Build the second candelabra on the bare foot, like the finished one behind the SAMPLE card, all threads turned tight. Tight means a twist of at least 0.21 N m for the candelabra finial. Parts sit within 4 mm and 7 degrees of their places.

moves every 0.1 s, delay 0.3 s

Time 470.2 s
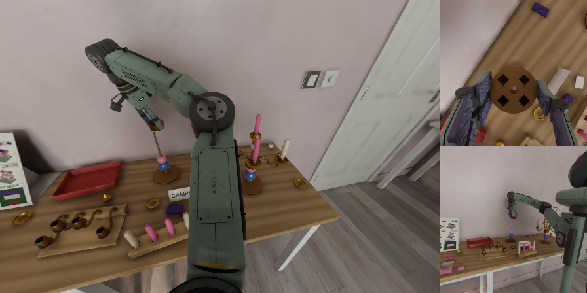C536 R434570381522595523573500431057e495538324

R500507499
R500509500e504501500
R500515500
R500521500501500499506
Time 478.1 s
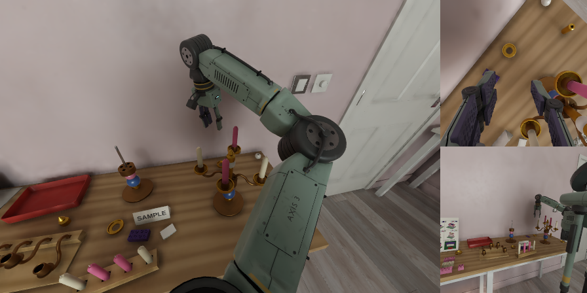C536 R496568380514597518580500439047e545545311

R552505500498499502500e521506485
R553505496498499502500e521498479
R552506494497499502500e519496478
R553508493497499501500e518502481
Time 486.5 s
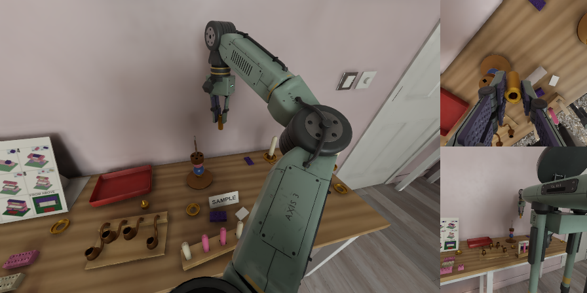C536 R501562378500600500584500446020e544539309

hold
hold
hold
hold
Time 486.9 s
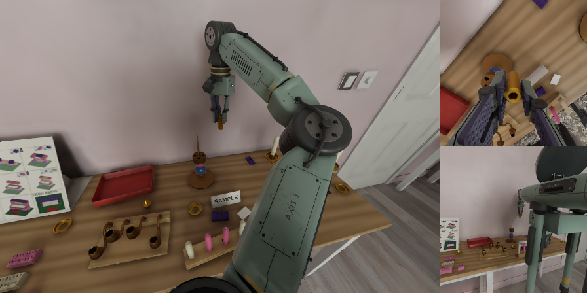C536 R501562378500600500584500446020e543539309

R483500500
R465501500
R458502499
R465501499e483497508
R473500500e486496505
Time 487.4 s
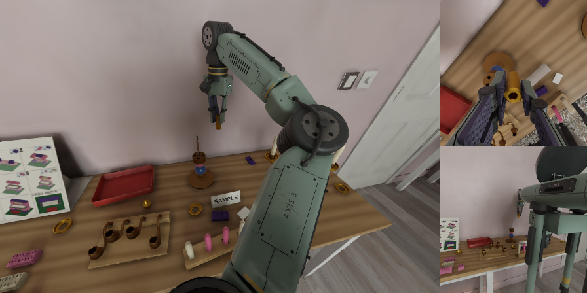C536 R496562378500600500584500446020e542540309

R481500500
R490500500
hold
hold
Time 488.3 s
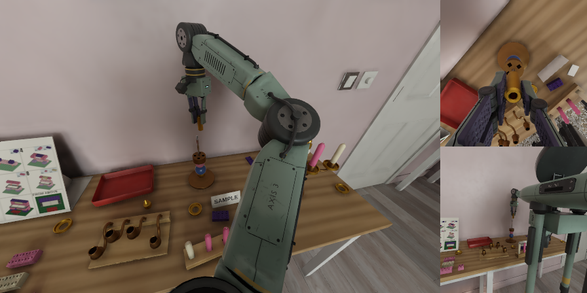C536 R481562378500600500584500446020e533538315

R495504493
R498505498499500501500
R500507499
R500512499
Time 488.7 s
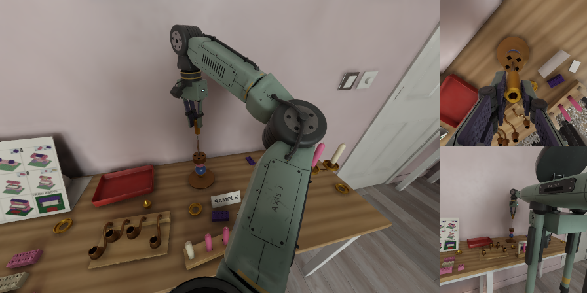C536 R478564373500600500584500446020e535539313

R500517500
R500523501e508508500
R500528501
R500529500
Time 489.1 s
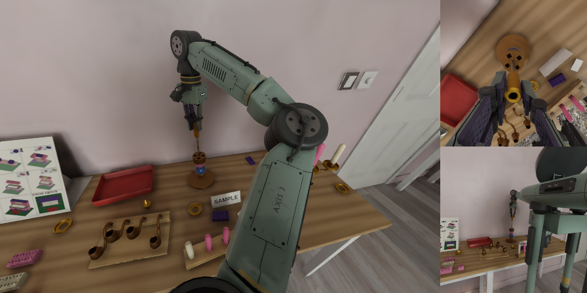C536 R478568372500600499584500446020e537541314

R500530500
R500529500
R501528500e508511500
R500520500
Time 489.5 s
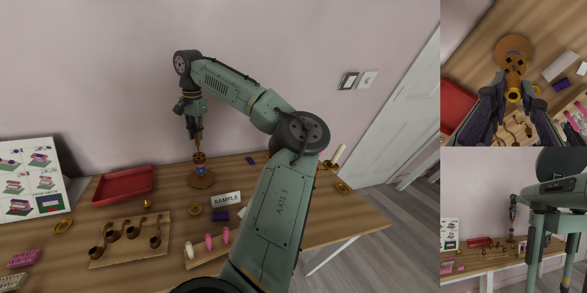C536 R477580373500600499584500446020e541547315

R500512500
hold
hold
R500500499
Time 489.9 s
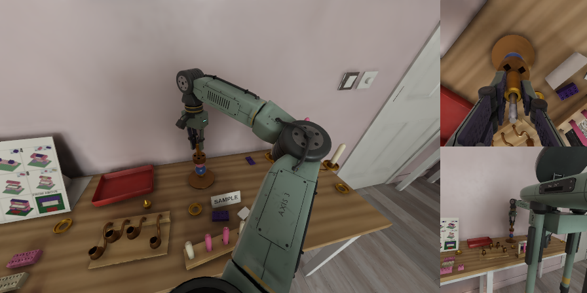C536 R478590373500600499584500446020e543551315

hold
R500500500500500500519
hold
hold
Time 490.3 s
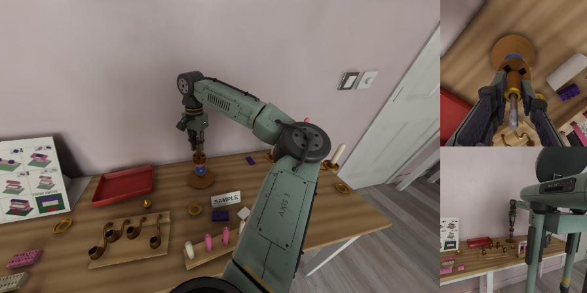C536 R478591373500600499584500446020e544551315

hold
hold
hold
hold
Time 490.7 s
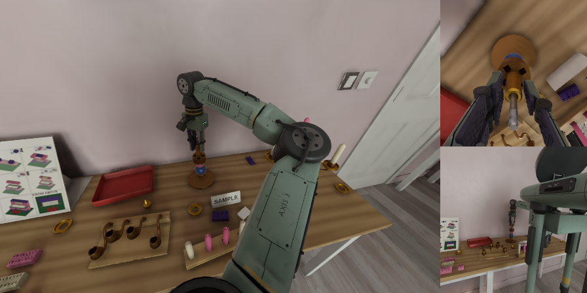C536 R478591373500600499584500446032e544551315

hold
R500484500
R500468500
R500459499
R500460500e488479496
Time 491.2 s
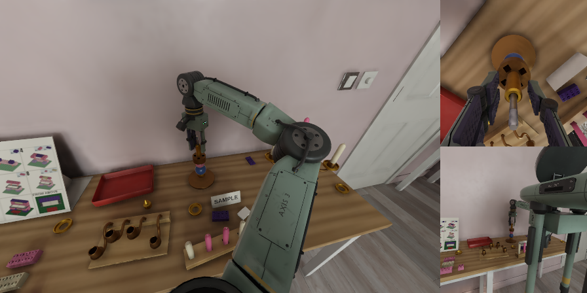C536 R478591373500600499584500446039e544551315

R501462501
R504462502500499499521
R516473508502494498500
R530484515504489498500
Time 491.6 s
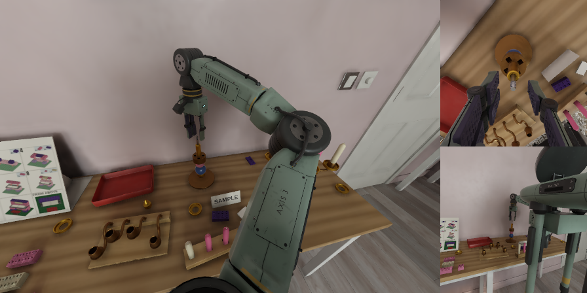C536 R478574373499600499584500446039e540544314

R537492519505487498500e511499492
R536495519506487498500e512499492
R527496514505489498500
R519498510503492498500
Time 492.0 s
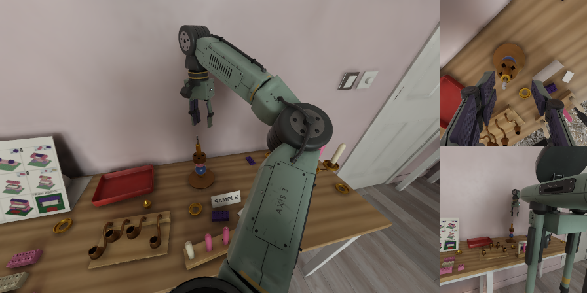C536 R486563377501600503589500455053e538540313

R511499505
R504500502
hold
hold
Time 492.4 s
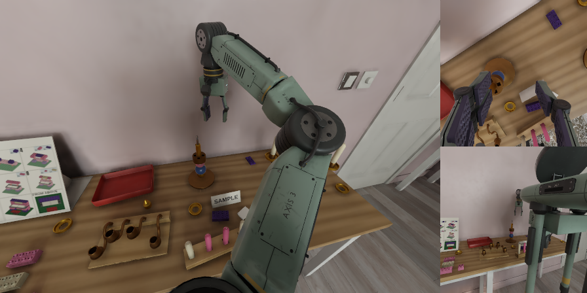C536 R497562382503600509595500469060e542540310

hold
B500497500
B500492500
B500487500
R501500500 B500482500
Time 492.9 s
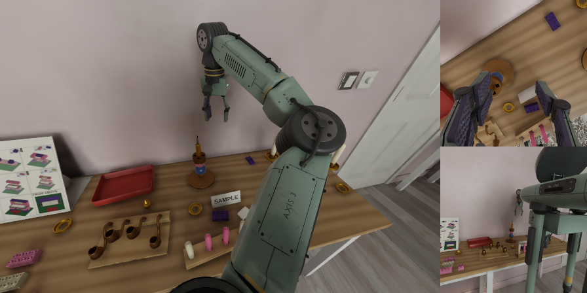C536 R497562382503600509595500469060e542540310

B501477500
B501472500
B501468500
B500465500
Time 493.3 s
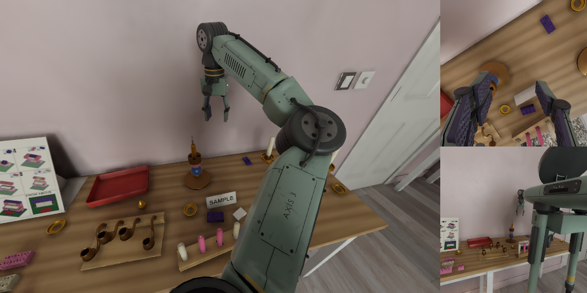C536 R497562382503600509595500469060e541540310

B500462500
B500460500
B501458500
B501457500
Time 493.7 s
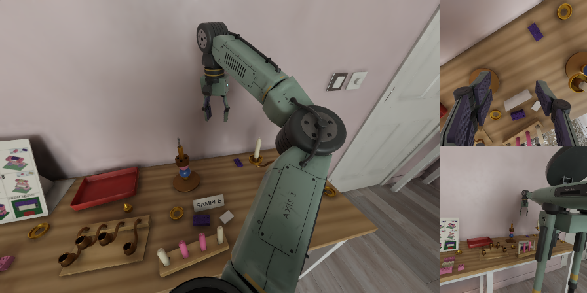C536 R497562382503600509595500469060e540540310

B501457500
B500456500
B500458500
B501461500
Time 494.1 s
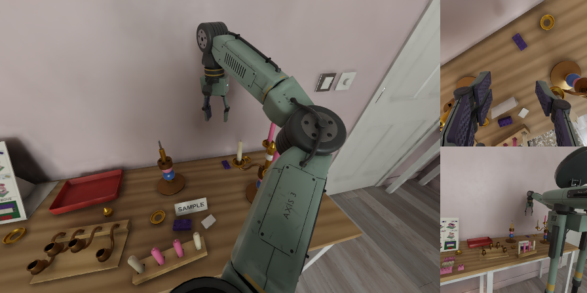C536 R497562382503600509595500469060e540540309

B501463500
B501465500
B500468500
B500472499
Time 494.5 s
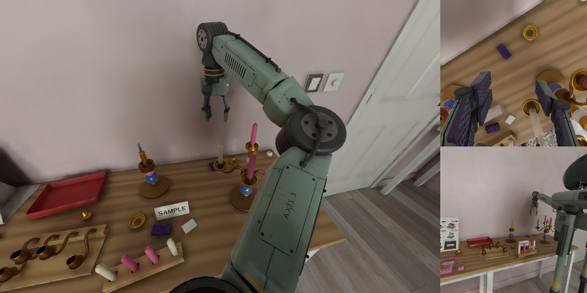C536 R497562382503600509595500469060e540540310

B500478499
B501483500
B500487501
B500493500
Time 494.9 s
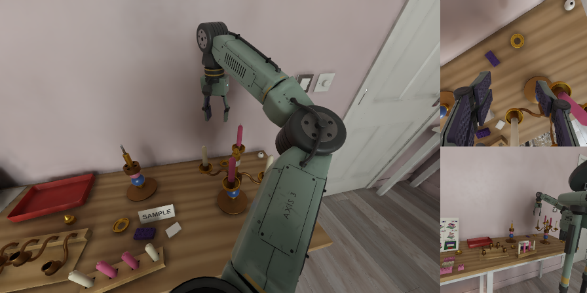C536 R497562382503600509595500469060e542540310

hold
hold
hold
hold
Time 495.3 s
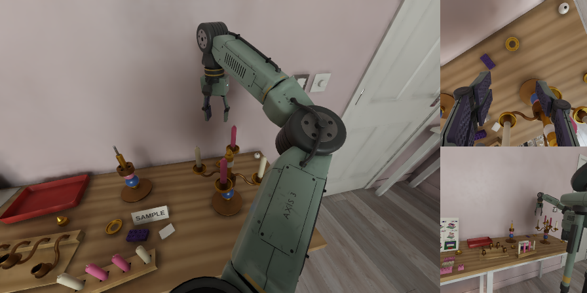C536 R497562382503600509595500469060e541540310

R517514509502496500500
R533528517503492499500
R542536521503490499500e524522494
R542535521504490499500e523521493
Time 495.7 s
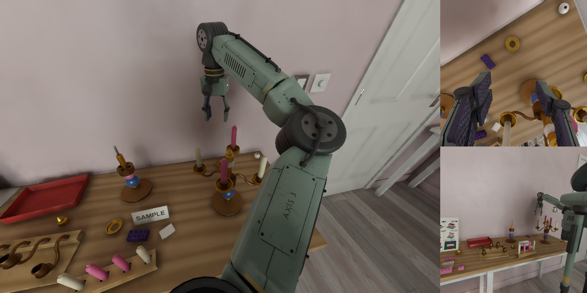C536 R498562383503599510595500469060e542540310

R541534521504490499500e521522493
R541535521504490500500e519523494
R540535521504491500500e517523494
R540536520505491499500e516524495
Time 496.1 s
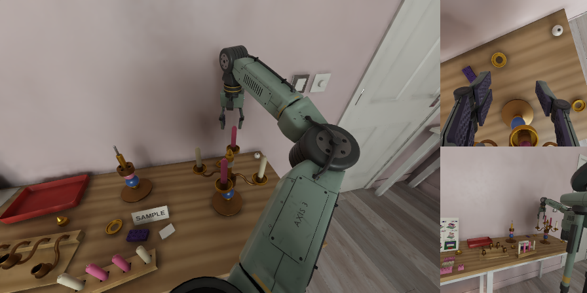C536 R517579393503599516599500485060e553551308

R538536519505490499500e514524496
R536538519505490500500e513525495
R536541519505490500500e511526497
R533542518504491500500e508526497
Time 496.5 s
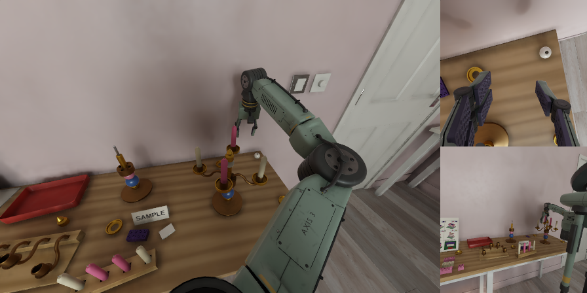C536 R532592400501598521600500497060e558559306

R532544516504491500500e507528498
R529543515504491501500e505527499
R521534511504493501500e504521499
R514524507503495500500
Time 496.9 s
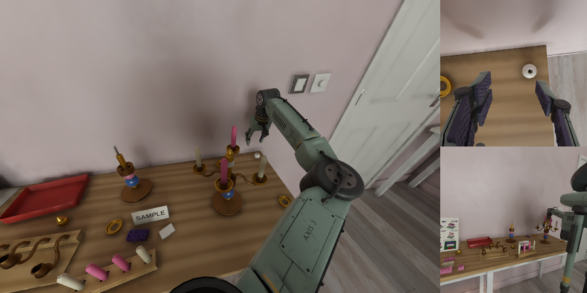C536 R549612408496596527599500513060e563573305

R507511504
hold
R499500500
hold
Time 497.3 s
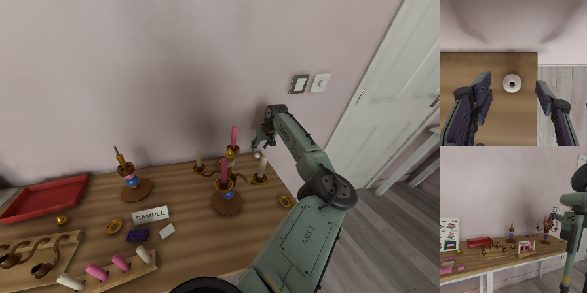C536 R556623412493595530598500521060e564579304

R500502500
R498514499
R496527497500500500486
R497529498
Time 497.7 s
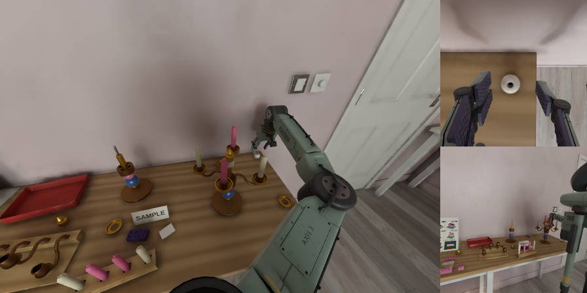C536 R556623412494595530598500521060e564579304

R499522499
R500512500
R500504500
hold
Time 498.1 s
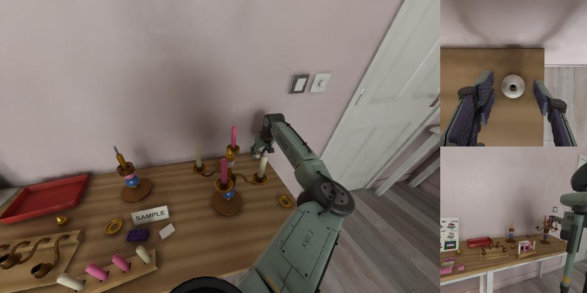C536 R555633411494595530598500521050e565584303

R500500499500500500477
R500500500
hold
hold
hold
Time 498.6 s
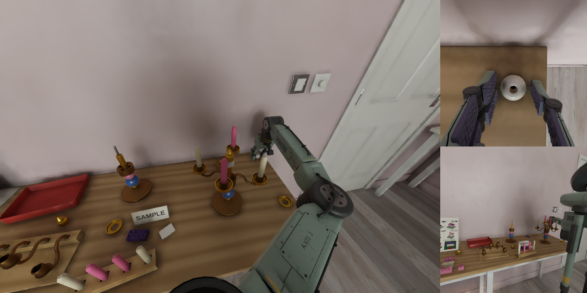C536 R554635411494595530598500521046e565586303

hold
hold
hold
hold
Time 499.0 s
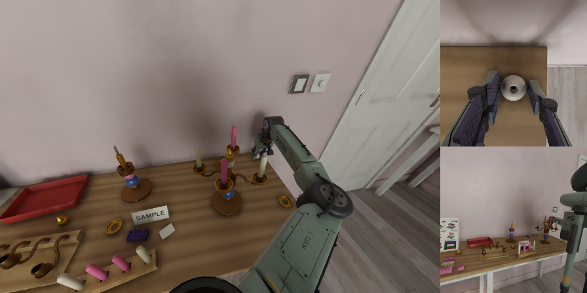C536 R554635411494595530598500521034e565586303

hold
R498487498e501491500
R494474495500499500500e503484498
R487462489500497500500e505480494
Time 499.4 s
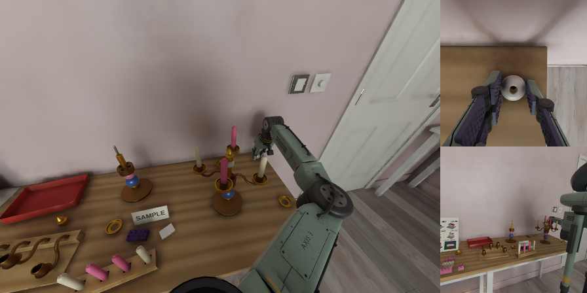C536 R554635411494595530598500521032e565586303

R480460484500495500500e506482492
R477456481500494500500e506479491
R476456480499494501500e504480492
R474453480499493501500e502476493
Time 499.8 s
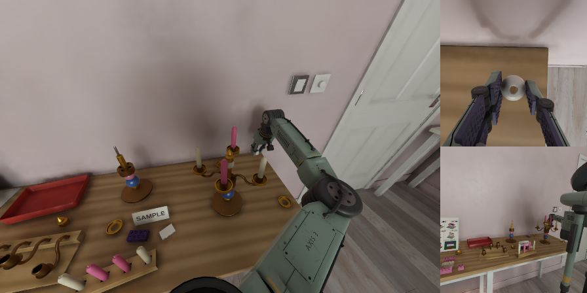C536 R549621407493595531597499525032e567579300

R474455480499493500500
R474454480499493500500
R475454480500493501500
R475455480500493501500e497478497
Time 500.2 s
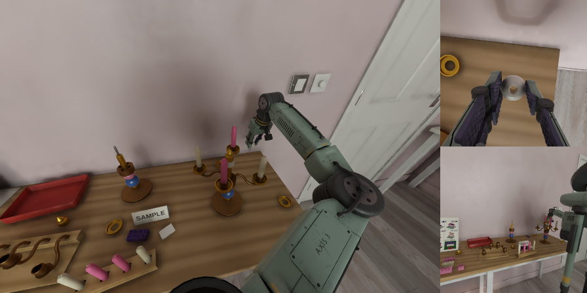C536 R540604400490595530595500533032e568572298

R475455480499493500500e494474498
R474454480499493500500
R474454480500493500500
R475455480500493500500
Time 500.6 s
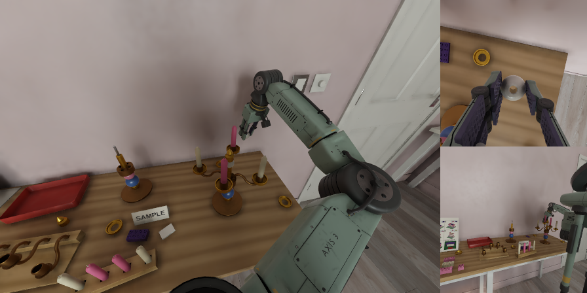C536 R530585391487595528591500542032e568563296

R475455479500493500500e489475500
R474457479499493501500e488475499
R471460477499493501500e488477500
R466468473500493500500e490482500
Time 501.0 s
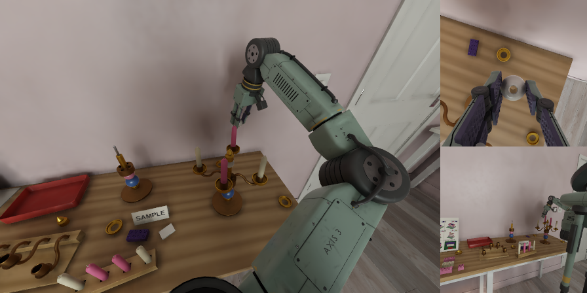C536 R518565382485595527586499551032e564553296

R462478470500494500500e493487499
R461491469500494500500e496493499
R462502470499494500500e499498500
R470508475499495501500e501502500
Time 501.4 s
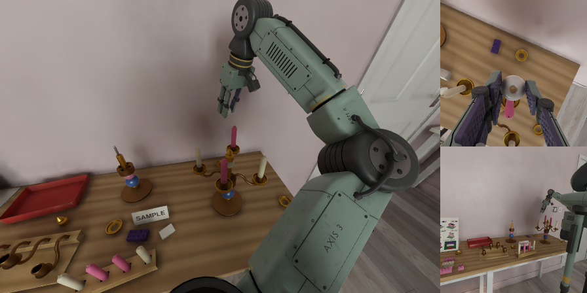C536 R503549370482595525580499560032e559542296

R479509483499496501500
R490507492
hold
hold
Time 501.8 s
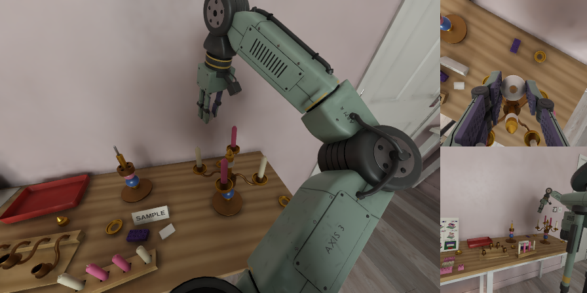C536 R491550360480595524576500565032e559542295

R500500500
hold
B500503500
B500509500
B500515500
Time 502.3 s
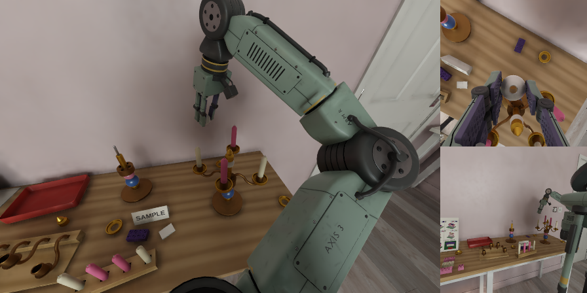C536 R489551359479595523575500566032e559543296

B500521500
B500526500
B500531500
B499535500
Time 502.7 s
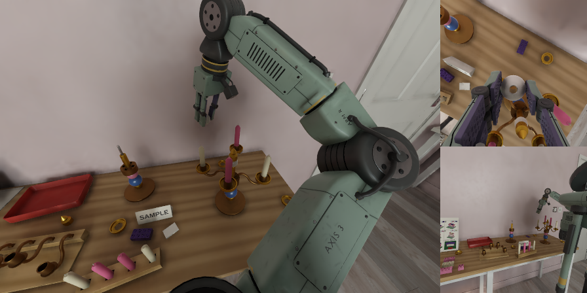C536 R489551359479595523575500566032e560543296

B499538500
B500541500
B500542500
B500543500
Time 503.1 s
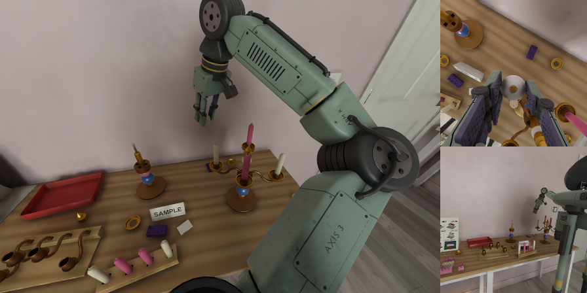C537 R489551359479595523575500566032e561543296

B499541500
B499540499
B500539499
B500535500
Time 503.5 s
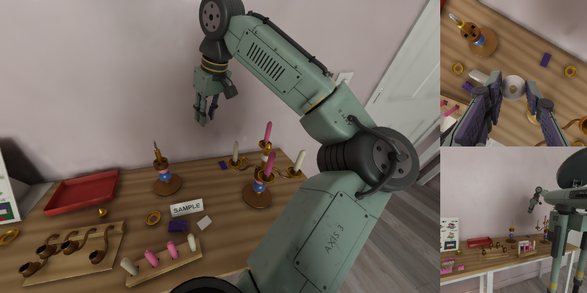C536 R489551359480595523575500566032e559543296

B500532500
B500527500
B500522500
B500516500
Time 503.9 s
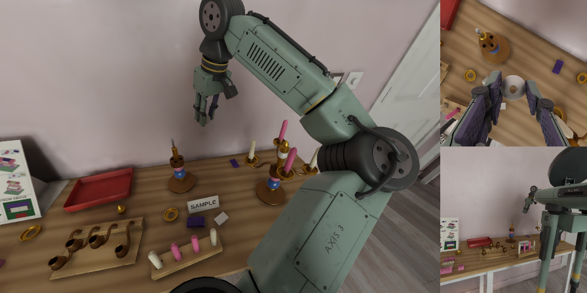C537 R489551359480595523575500566032e561542296

B500511500
hold
hold
hold
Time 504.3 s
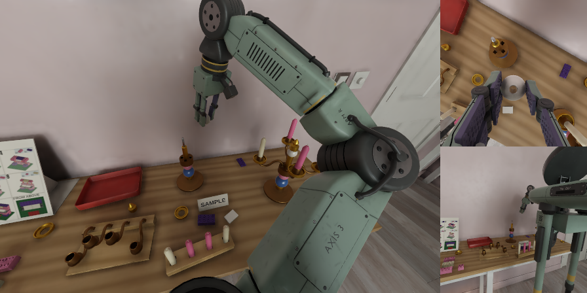C536 R489551359480595523575500566032e559542296

R484510509
R467519518
R459525523500499500500
R461523522e478502523
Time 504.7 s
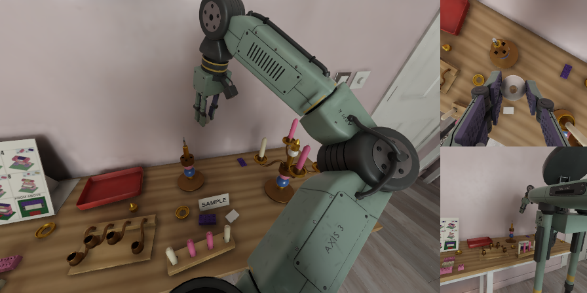C536 R487553360479595523575501566032e557543298

R462522521e477501521
R465521520
R472517516501499500500
R480512511
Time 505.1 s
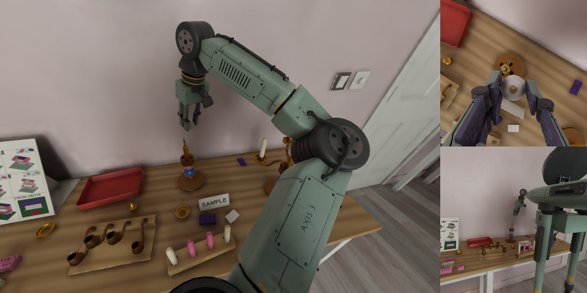C536 R472562368479595522574501567032e550544306

R490505505
hold
hold
hold
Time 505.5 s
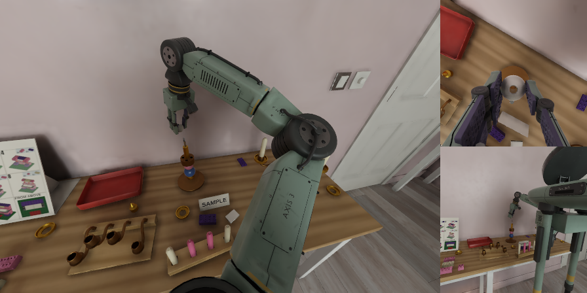C536 R461568374479595522574500568032e542545313

R508502492
R514504484
R514504484e517501488
R510505490
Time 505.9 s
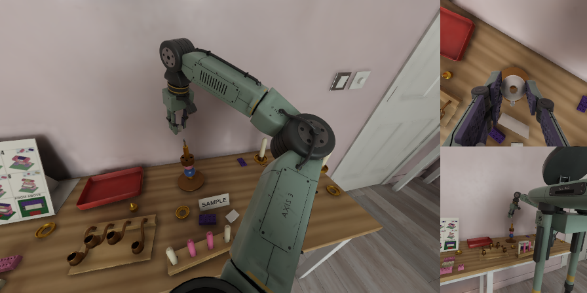C536 R461568374479595523574500568032e542546313

R504505495499500499500
R502506498
R500508500
R500512500
